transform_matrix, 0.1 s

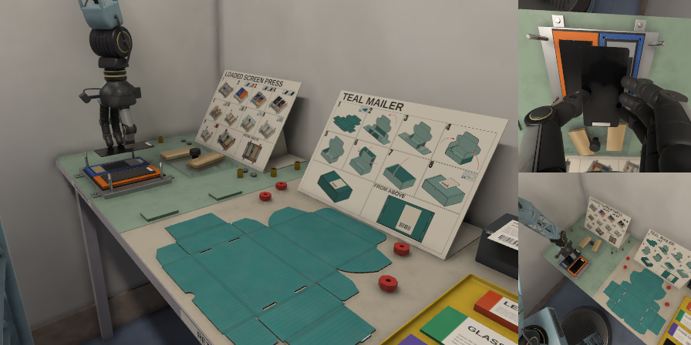R 548 -310 107, 0 0 -100, 94 35 0, 48, tips 0 -37 176, 30 35 178, 0 35 178, -30 35 178. Base. Camera -603 -370 435, 89 -28 -37, -29 -96 1
matrix: -0.352 0.936 -0.002 0.548 0.936 0.352 -0.003 -0.310 -0.002 -0.003 -1.000 0.107; gripper: 0.048; thumb: 0.000 -0.037 0.176; index: 0.030 0.035 0.178; middle: 0.000 0.035 0.178; ring: -0.030 0.035 0.178
base: 0.000 0.000 0.000

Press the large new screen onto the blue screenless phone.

matrix: -0.353 0.935 0.001 0.571 0.935 0.353 -0.001 -0.283 -0.001 0.001 -1.000 0.072; gripper: 0.034; thumb: 0.000 -0.030 0.175; index: 0.030 0.031 0.178; middle: 0.000 0.031 0.178; ring: -0.030 0.032 0.177
